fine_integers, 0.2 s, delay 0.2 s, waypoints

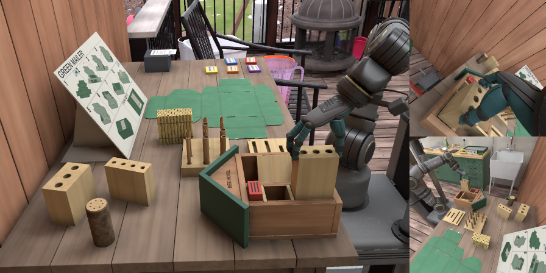R 224 234 1024, 1 -1 -100, 100 -1 1, 69, tips 13 -1 105, 18 80 106, 4 81 105. Base. Camera 429 824 1400, 1 -87 -49, -100 1 -3
22358,23385,102419,22204,21989,33,6880,1294,-96,10471,1775,8019,10565,355,8068,10542,0,0,0

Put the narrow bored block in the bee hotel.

22354,23437,101887,22209,21991,38,5403,1299,1902,10562,1740,6715,10661,354,7346,10537,24,7,0
